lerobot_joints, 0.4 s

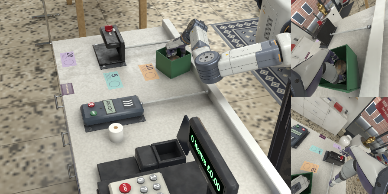R joints 93 53 -58 103 -109 97 -136, 566 -264 383, 0 0 -100, 100 0 0, 96, tips 15 -12 123, 21 106 124, 4 106 125, -13 107 122, -28 104 102. L joints 70 -5 -93 89 36 -72 68, 456 -214 57, 0 0 -100, -84 54 0, 33, tips 15 -14 125, 15 -78 125, 6 -45 62, -10 -43 56, -22 -42 51. Torso joints 783. Base. Camera 708 1372 1086, -5 -78 -62, -100 7 0
{"right_j1.pos": 92.7, "right_j2.pos": 52.8, "right_j3.pos": -58.5, "right_j4.pos": 103.4, "right_j5.pos": -108.7, "right_j6.pos": 97.3, "right_j7.pos": -136.2, "right_grip.pos": 100, "right_thumb_x.pos": 15.0, "right_thumb_y.pos": -12.0, "right_thumb_z.pos": 123.1, "right_index_x.pos": 21.1, "right_index_y.pos": 105.6, "right_index_z.pos": 124.2, "right_middle_x.pos": 4.0, "right_middle_y.pos": 106.3, "right_middle_z.pos": 125.3, "right_ring_x.pos": -12.5, "right_ring_y.pos": 106.7, "right_ring_z.pos": 121.6, "right_little_x.pos": -28.1, "right_little_y.pos": 104.4, "right_little_z.pos": 102.2, "left_j1.pos": 70.0, "left_j2.pos": -4.9, "left_j3.pos": -93.1, "left_j4.pos": 89.4, "left_j5.pos": 36.1, "left_j6.pos": -72.4, "left_j7.pos": 68.0, "left_grip.pos": 34, "left_thumb_x.pos": 14.7, "left_thumb_y.pos": -13.6, "left_thumb_z.pos": 124.6, "left_index_x.pos": 14.7, "left_index_y.pos": -78.4, "left_index_z.pos": 125.5, "left_middle_x.pos": 6.2, "left_middle_y.pos": -44.9, "left_middle_z.pos": 62.4, "left_ring_x.pos": -10.1, "left_ring_y.pos": -43.0, "left_ring_z.pos": 56.0, "left_little_x.pos": -21.9, "left_little_y.pos": -41.6, "left_little_z.pos": 51.1, "t1.pos": 782.7, "forward.pos": 0.0, "left.pos": 0.0, "turn_left.pos": 0.0}

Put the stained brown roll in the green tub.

{"right_j1.pos": 92.8, "right_j2.pos": 52.8, "right_j3.pos": -58.5, "right_j4.pos": 103.4, "right_j5.pos": -108.7, "right_j6.pos": 97.3, "right_j7.pos": -136.2, "right_grip.pos": 100, "right_thumb_x.pos": 14.9, "right_thumb_y.pos": -12.0, "right_thumb_z.pos": 123.1, "right_index_x.pos": 21.1, "right_index_y.pos": 105.6, "right_index_z.pos": 124.3, "right_middle_x.pos": 3.9, "right_middle_y.pos": 106.3, "right_middle_z.pos": 125.3, "right_ring_x.pos": -12.6, "right_ring_y.pos": 106.7, "right_ring_z.pos": 121.6, "right_little_x.pos": -28.1, "right_little_y.pos": 104.3, "right_little_z.pos": 102.2, "left_j1.pos": 69.9, "left_j2.pos": -4.9, "left_j3.pos": -93.2, "left_j4.pos": 89.4, "left_j5.pos": 36.1, "left_j6.pos": -72.4, "left_j7.pos": 68.0, "left_grip.pos": 48, "left_thumb_x.pos": 14.7, "left_thumb_y.pos": -4.7, "left_thumb_z.pos": 124.5, "left_index_x.pos": 14.8, "left_index_y.pos": -88.2, "left_index_z.pos": 125.4, "left_middle_x.pos": 6.2, "left_middle_y.pos": -43.9, "left_middle_z.pos": 67.9, "left_ring_x.pos": -10.1, "left_ring_y.pos": -40.5, "left_ring_z.pos": 59.5, "left_little_x.pos": -20.9, "left_little_y.pos": -39.6, "left_little_z.pos": 54.6, "t1.pos": 782.7, "forward.pos": -0.1, "left.pos": 0.2, "turn_left.pos": 0.0}
